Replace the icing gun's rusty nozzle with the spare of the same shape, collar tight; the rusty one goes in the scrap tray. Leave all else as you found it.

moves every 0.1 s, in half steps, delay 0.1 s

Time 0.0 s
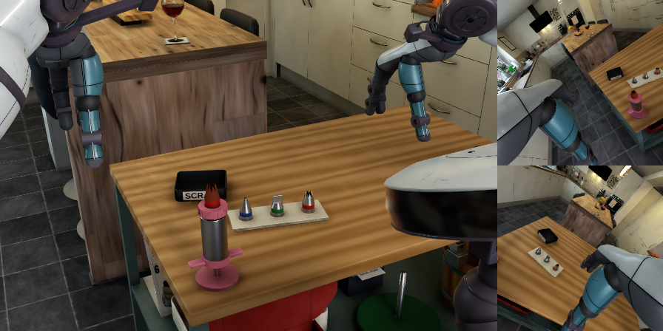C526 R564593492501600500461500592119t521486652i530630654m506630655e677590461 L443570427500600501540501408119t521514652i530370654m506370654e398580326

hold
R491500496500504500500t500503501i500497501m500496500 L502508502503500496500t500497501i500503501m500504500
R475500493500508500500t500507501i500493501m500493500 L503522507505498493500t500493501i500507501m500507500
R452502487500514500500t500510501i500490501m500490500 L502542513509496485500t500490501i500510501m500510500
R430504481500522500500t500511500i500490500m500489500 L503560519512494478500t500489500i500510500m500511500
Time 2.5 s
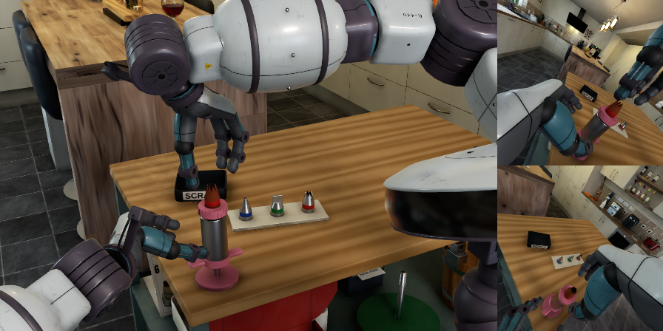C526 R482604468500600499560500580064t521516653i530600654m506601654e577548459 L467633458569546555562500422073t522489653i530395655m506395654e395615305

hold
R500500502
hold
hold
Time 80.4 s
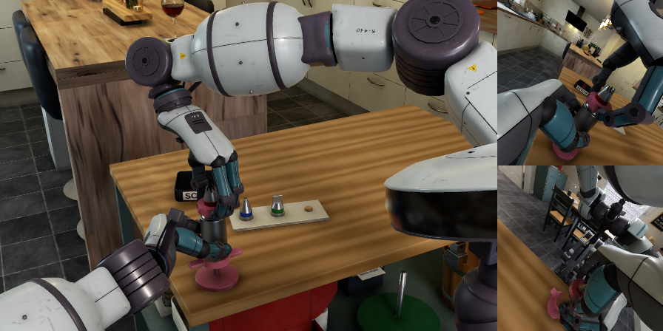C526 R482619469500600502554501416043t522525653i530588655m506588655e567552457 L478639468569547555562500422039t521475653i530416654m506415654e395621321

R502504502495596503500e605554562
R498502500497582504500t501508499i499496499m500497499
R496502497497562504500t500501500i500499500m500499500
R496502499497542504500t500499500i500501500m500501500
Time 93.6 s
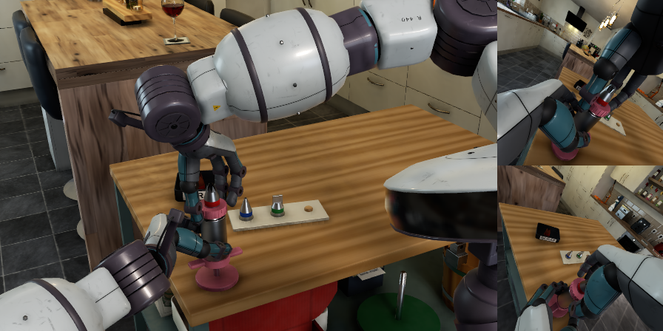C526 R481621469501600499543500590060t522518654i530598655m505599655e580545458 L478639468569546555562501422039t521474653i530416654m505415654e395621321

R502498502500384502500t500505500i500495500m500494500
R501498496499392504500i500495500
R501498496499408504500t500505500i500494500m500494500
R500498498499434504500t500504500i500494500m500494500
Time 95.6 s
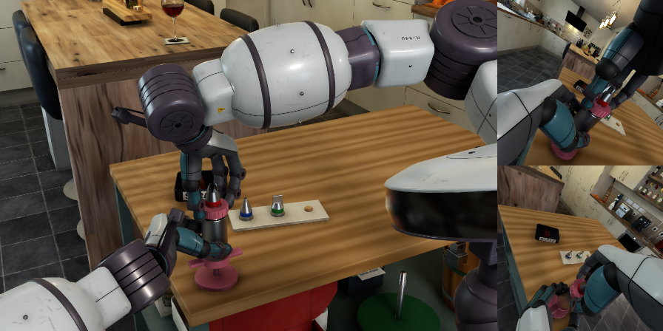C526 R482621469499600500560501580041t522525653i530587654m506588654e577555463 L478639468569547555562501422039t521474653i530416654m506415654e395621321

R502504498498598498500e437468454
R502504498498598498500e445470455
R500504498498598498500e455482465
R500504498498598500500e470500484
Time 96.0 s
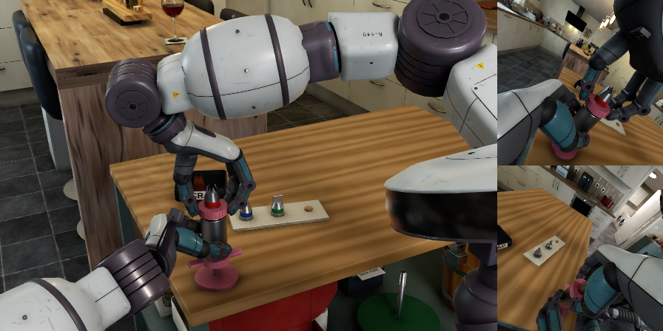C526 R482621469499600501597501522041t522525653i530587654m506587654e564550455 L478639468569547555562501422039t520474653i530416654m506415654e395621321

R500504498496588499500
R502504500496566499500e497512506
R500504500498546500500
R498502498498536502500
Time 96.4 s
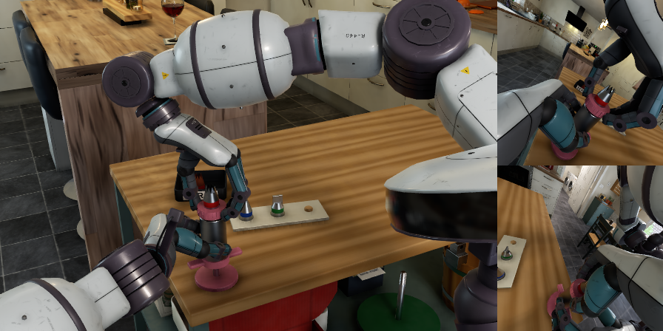C526 R483621469500600501593500463041t522525653i530587654m506587654e560551453 L478639468569547555562500422039t521474653i530416654m506415654e395621321

R498502498498534502500
R500504500498536502500
R500504500498536500500 Lt503467491
R498502500498536500500e517516517
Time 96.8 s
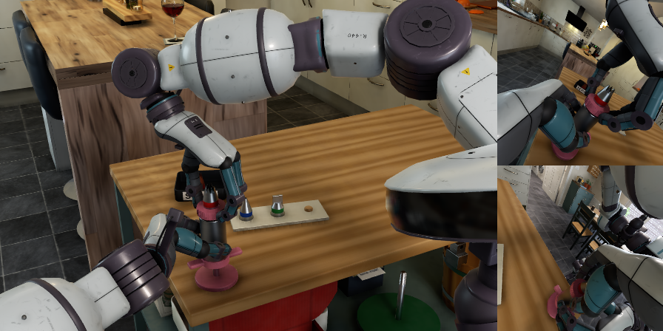C526 R483621469500600501580500440041t522525653i530587654m506588654e562552455 L478639468569547555562500422039t520474653i530416654m506415654e395620321

R498502498500536500500e522520522
R498502498500536502500
R500502500498536502500
R498502500498536502500e527516521
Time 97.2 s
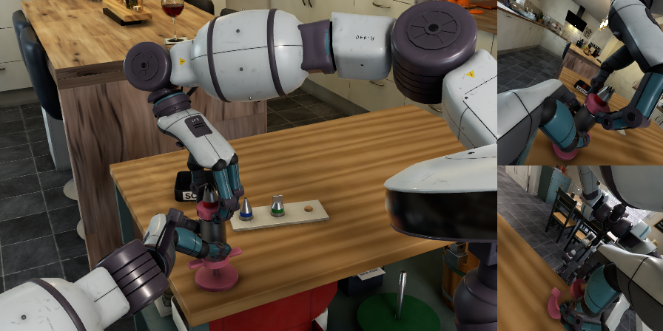C526 R483621469500600501562501422041t522525653i530587654m506588654e566555458 L478639468569547555562500422039t521474653i530416654m506415654e395621321

R498502500498536500500e530524526
R498502500500538500500t505527493
R498502500500534502500
R500500500500494500500t508527494i499485496m500489497 L500500500500500500500
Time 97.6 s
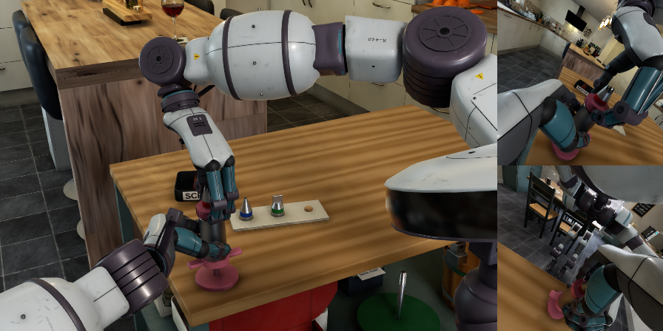C526 R483621469501600501541500409041t519526653i530586654m506588655e571557462 L478639468570547555562500421039t521474653i530416655m506415654e395620321

hold
hold
hold
Lt504468491
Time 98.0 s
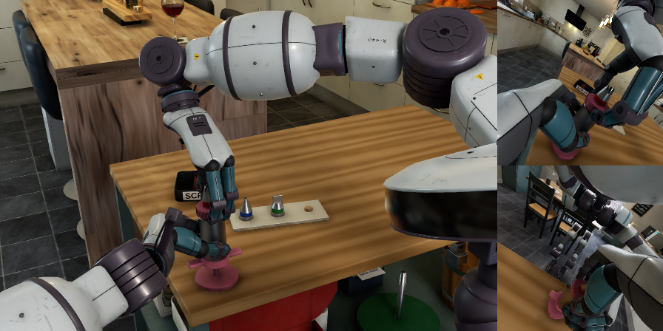C526 R483621469501600501543500410041t521525653i530586654m506588655e570558462 L477639468570547554561500421039t520474653i530415655m506414654e395620321

Rt505521496i499489497m500493498 Lt503475494i499516496m501509497
Rt502507499i500496499m500497499 Lt501492499i500505499m500503499
Rt500499500i500501500m500501500 Lt500501500i500499500m500499500
hold
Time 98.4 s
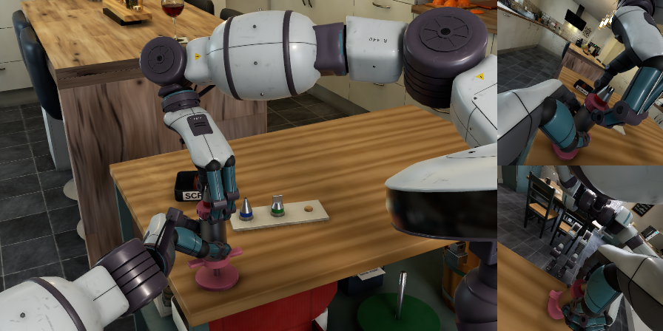C526 R483621469501600501543500410042t521525653i530587654m505588655e570558462 L478639468570547554561500421040t521474653i530415655m506414654e395620321

Rm500501500 Lt500501500m500499500
Rt501500500i500501500m500501500 Li500500499
Rt500498500i500503500m500503500 Lt500502500i500498500m500497500
Rt500495500i500507500m500506500 Lt500504500i500493500m500495500
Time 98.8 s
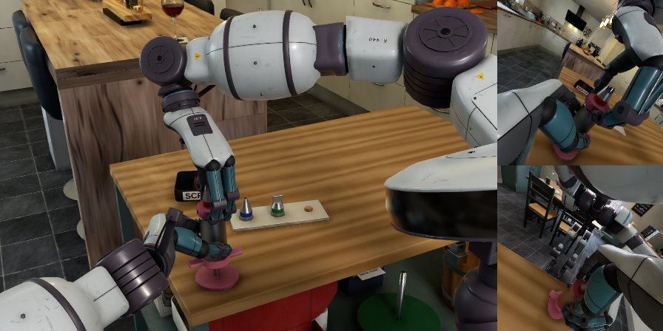C526 R483621469501600501543500410046t521523653i530588655m505590655e570558462 L478639468570547555562500421044t521477653i530413655m506412655e395620321

Ri500507500m500505500 Lt501503500
Rt500498500i500504500 Lt501500500i500496500
R500498500t501501500 L498500500m500498500
R500486500t501498500i500503500m500504500 L493496495t500502500i500496500m500495500
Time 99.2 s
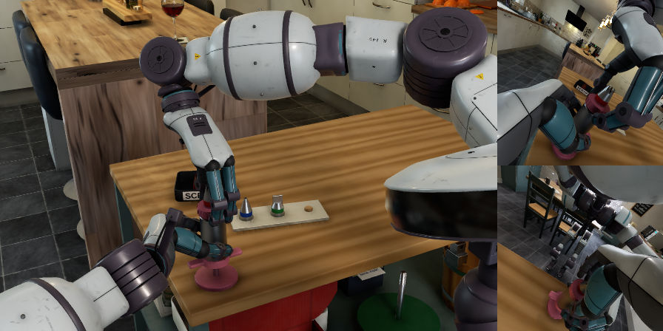C526 R483621469501600501543500410056t521518653i530595655m505595655e570558462 L478639468570547555562500421052t521479653i530406655m506407655e395620321

R500470500t500495500i500507500m500507500 L484490489t500506500i500493500m500492500
R500448500t500491500i500510500m500510500 L471480479t500509500i500490500m500490500
R500428498e497470481 L461474470t500509500i500491500m500491500
R510410490e506458477 L450468460
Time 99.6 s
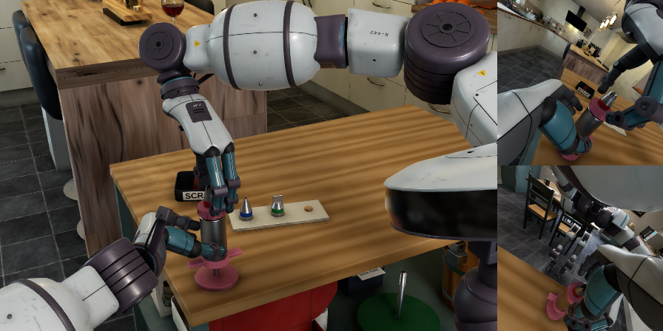C526 R483614469501600501543500410070t521513653i530603655m505604655e570556461 L474637465569547555562500421067t521485653i530398655m506398655e395619317

R522404480e520452479 L443462455m500498500
R541422467e544460492 L445462457
R552442459e561480509 L454466465
R547466464e555490512 L466478475
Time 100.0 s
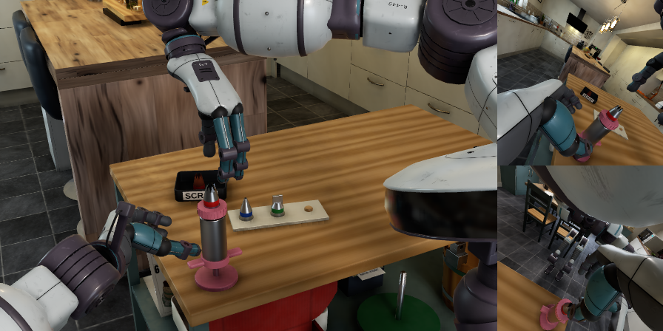C526 R488596464501600501543501410075t521510653i530605655m505606655e575547457 L463629456569547555562500421075t521490653i530394655m506394655e396613302

R533482477e537494507 L476484485
R514494488 L487492494
R503500494 L494498497
hold
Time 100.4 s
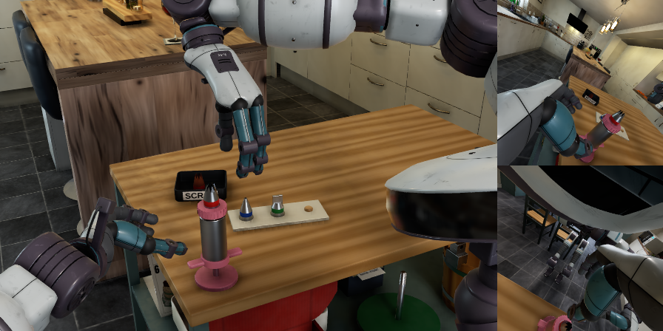C526 R494592459500600501543501410075t521510653i530605655m505606655e584545459 L458626453569547555562500421075t521490653i530394655m506394655e397612295

hold
hold
hold
hold
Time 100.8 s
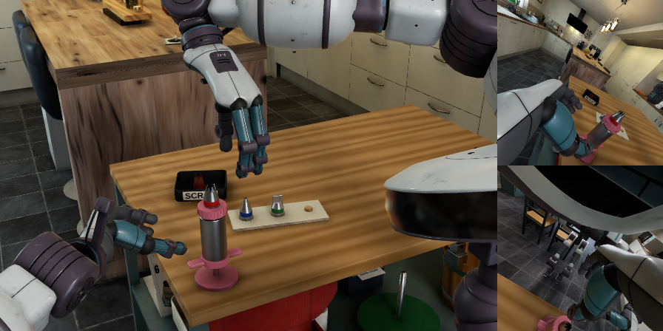C526 R494592459501600501543500410075t521510653i530605655m505606655e584545459 L458626453569547555562500421075t521490653i530394655m506394655e397612295

hold
hold
hold
hold
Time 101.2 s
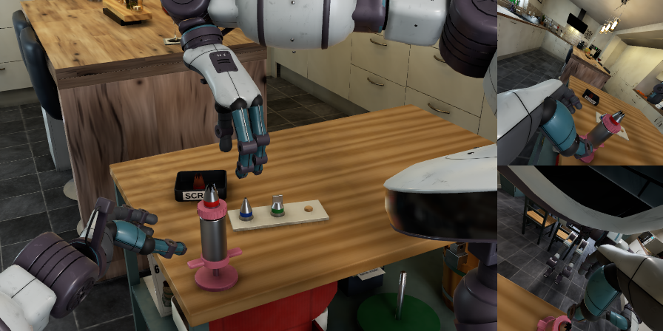C526 R494592459501600501543500410075t521510653i530605655m505606655e584545459 L458626453569547555562500421075t521490653i530394655m506394655e397612295

hold
hold
hold
hold
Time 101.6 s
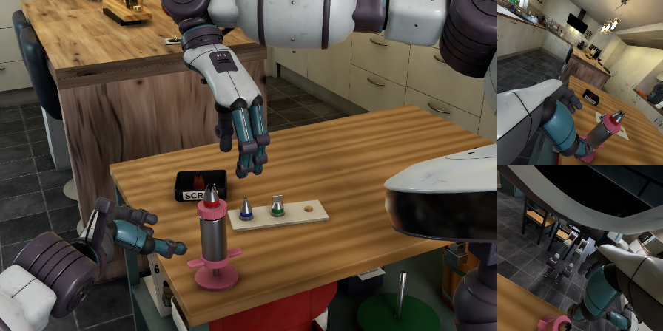C526 R494592459501600501543500410075t521510653i530605655m505606655e584545459 L458626453569547555562500421075t521490653i530394655m506394655e397612295

done
